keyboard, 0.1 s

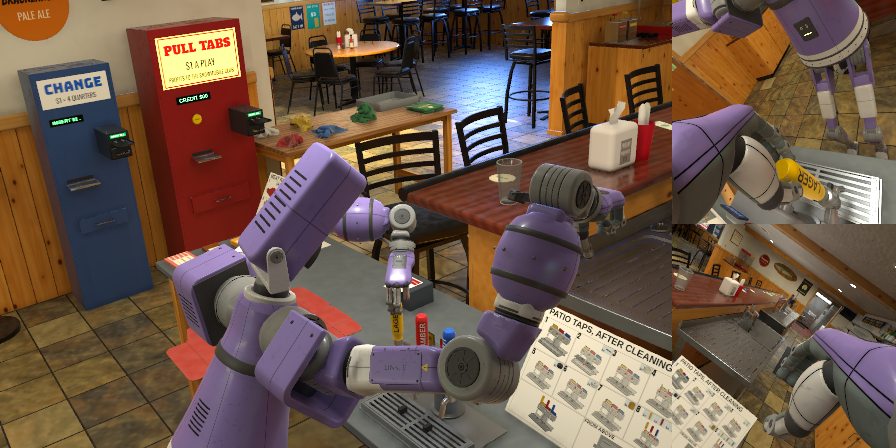R 407 486 1062, 24 93 27, 68 -36 64, 47, tips 15 16 125, 24 77 125, 6 77 125, -10 40 66. L 87 838 1514, 2 100 0, 21 0 98, 22, tips 18 -25 124, 24 -62 125, 6 -61 125, -10 -42 57. Base. Camera 1143, -3 37 93, 100 8 0

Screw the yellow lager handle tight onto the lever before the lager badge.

L> e10 x16
